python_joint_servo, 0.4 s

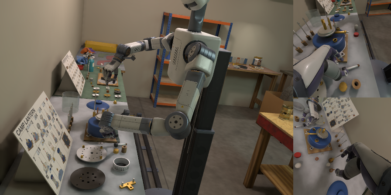R joints 49 72 -65 126 66 -49 10, 443 -217 1063, 0 0 -100, 71 70 0, 27, tips 15 18 124, 15 77 126, 6 44 74, -10 40 66, -22 39 60. L joints 20 36 -41 85 86 -70 -41, 398 133 867, -45 -18 -87, -38 93 0, 19, tips 15 -23 124, 15 -70 125, 6 -44 74, -10 -40 67, -22 -39 60. Torso joints 862. Base. Camera 513 1325 1538, -19 -92 -33, -98 14 15
right.servo_j([0.855, 1.251, -1.130, 2.202, 1.150, -0.858, 0.178])
right.gripper.move(0.027)
right.move_thumb(0.015, 0.018, 0.124)
right.move_index(0.015, 0.077, 0.126)
right.move_middle(0.006, 0.044, 0.074)
right.move_ring(-0.010, 0.040, 0.066)
right.move_little(-0.022, 0.039, 0.060)
left.servo_j([0.345, 0.626, -0.722, 1.489, 1.510, -1.215, -0.718])
left.gripper.move(0.019)
left.move_thumb(0.015, -0.023, 0.124)
left.move_index(0.015, -0.070, 0.125)
left.move_middle(0.006, -0.044, 0.074)
left.move_ring(-0.010, -0.040, 0.067)
left.move_little(-0.022, -0.039, 0.060)
torso.move(0.862)
base.move(0.000, 0.000, 0.000)

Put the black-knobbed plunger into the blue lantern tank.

right.servo_j([0.855, 1.252, -1.130, 2.202, 1.150, -0.857, 0.178])
right.gripper.move(0.028)
right.move_index(0.015, 0.077, 0.125)
right.move_little(-0.021, 0.039, 0.060)
left.servo_j([0.338, 0.590, -0.726, 1.382, 1.513, -1.197, -0.809])
left.move_thumb(0.015, -0.024, 0.125)
left.move_index(0.015, -0.071, 0.125)
left.move_ring(-0.010, -0.041, 0.066)
left.move_little(-0.021, -0.039, 0.060)
